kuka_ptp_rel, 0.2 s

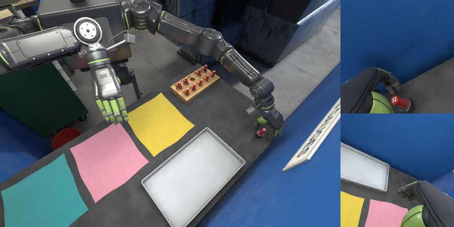R joints 107 12 -87 110 -109 95 -83, 424 45 273, 0 0 -100, 100 0 0, 96, tips 15 -12 123, 21 106 124, 4 106 125, -13 107 122, -28 104 102. L joints 67 54 -69 40 69 -45 19, 605 598 47, 0 0 -100, -88 -47 -1, 39, tips 14 -20 124, 24 -74 125, 6 -74 125, -10 -40 66, -22 -39 60. Torso joints 461. Base. Camera 790 97 705, -53 18 -83, 34 94 -1

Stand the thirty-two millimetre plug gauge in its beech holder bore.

L: PTP_REL {A1 -0.14, A2 -0.16, A3 0.05, A4 -0.31, A5 0.08, A6 0.20, A7 -0.17}
L: GRIP(39.4)
